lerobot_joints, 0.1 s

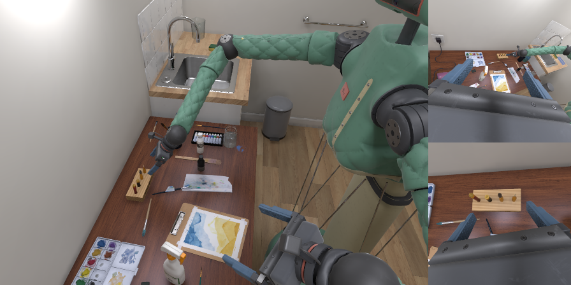R joints 79 33 -112 91 -144 50 84, 897 -120 144, 60 4 -80, 6 -100 0, 110. L joints -11 58 47 124 -73 75 -10, 556 547 639, 64 -63 -43, -61 -76 22, 110. Torso joints 860. Base. Camera 635 842 1130, -2 -75 -66, -100 1 2
{"right_j1.pos": 78.8, "right_j2.pos": 32.5, "right_j3.pos": -112.3, "right_j4.pos": 90.9, "right_j5.pos": -143.9, "right_j6.pos": 49.9, "right_j7.pos": 84.1, "right_grip.pos": 100, "left_j1.pos": -11.0, "left_j2.pos": 57.9, "left_j3.pos": 47.2, "left_j4.pos": 123.9, "left_j5.pos": -72.9, "left_j6.pos": 75.0, "left_j7.pos": -10.1, "left_grip.pos": 100, "t1.pos": 860.2, "forward.pos": 0.0, "left.pos": 0.0, "turn_left.pos": 0.0}

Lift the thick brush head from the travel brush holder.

{"right_j1.pos": 77.5, "right_j2.pos": 31.7, "right_j3.pos": -111.9, "right_j4.pos": 88.3, "right_j5.pos": -144.5, "right_j6.pos": 48.3, "right_j7.pos": 83.8, "right_grip.pos": 64, "left_j1.pos": -11.0, "left_j2.pos": 57.9, "left_j3.pos": 47.1, "left_j4.pos": 123.9, "left_j5.pos": -72.9, "left_j6.pos": 75.0, "left_j7.pos": -10.1, "left_grip.pos": 100, "t1.pos": 860.1, "forward.pos": 0.0, "left.pos": 0.0, "turn_left.pos": 0.0}
